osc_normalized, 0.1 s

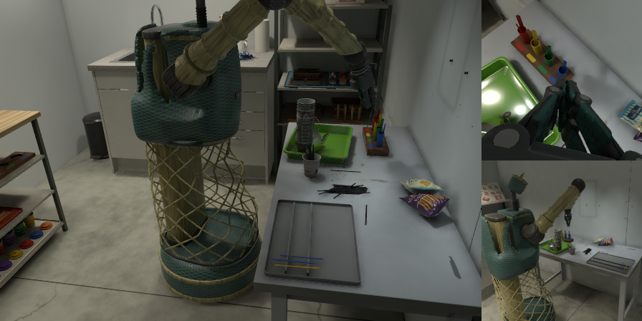R 733 126 252, 30 33 -90, 67 -74 -5, 3. Base. Camera 874 -1502 778, -37 82 -45, 92 39 -4

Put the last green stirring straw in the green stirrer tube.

[0.039, 0.093, 0.012, 0.041, -0.070, 0.023, 0.92, 0.000, 0.000, 0.000]
